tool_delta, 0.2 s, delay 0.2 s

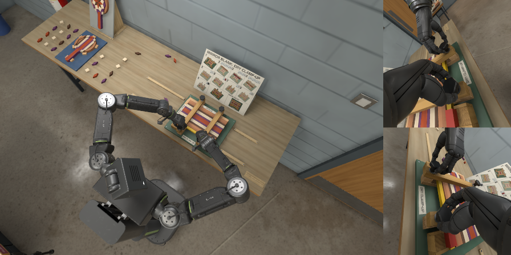R 43 1248 453, 1 100 -1, -28 1 96, 29, tips 11 19 104, 20 60 106, 5 60 105, -8 35 48, -18 35 43. L -81 1248 541, -1 100 1, -94 -1 33, 28, tips 14 -20 104, 20 -61 105, 4 -59 105, -8 -35 48, -18 -35 43. Base. Camera 1355, 0 92 39, 100 0 0

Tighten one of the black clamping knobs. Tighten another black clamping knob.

R500500500499501595485t503514497i499490498m500493498r500500500l500499500 L502499500502500596485t501480494i499513497m501510497r499499499l500500500 B500500500
